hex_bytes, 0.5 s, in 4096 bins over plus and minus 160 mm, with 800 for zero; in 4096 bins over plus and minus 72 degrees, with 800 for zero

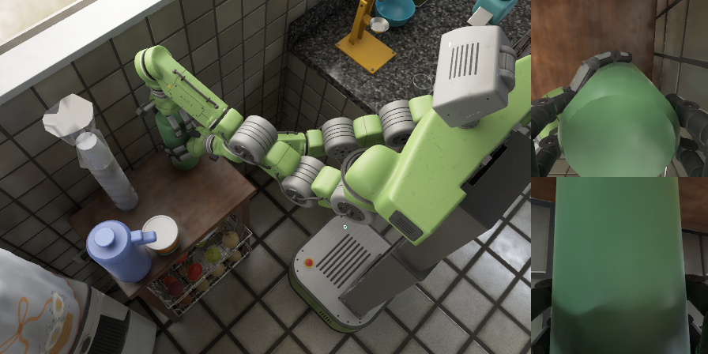R -259 1189 706, -82 44 36, -40 1 -92, 84, tips 19 -51 145, 18 49 147, -18 44 146, -18 -44 146. L -244 1075 697, 1 100 -1, -67 1 74, 83, tips 20 49 147, 18 -50 146, -18 -50 146, -18 50 146. Camera 2163, 3 90 43, 100 -3 0

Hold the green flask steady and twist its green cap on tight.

8067F97EC8008008002317F572F8098008CC80180091F7F88006D67F67FB7FE6FE7F98047782687F58C67FA80075780080073F7FF8008C77FF
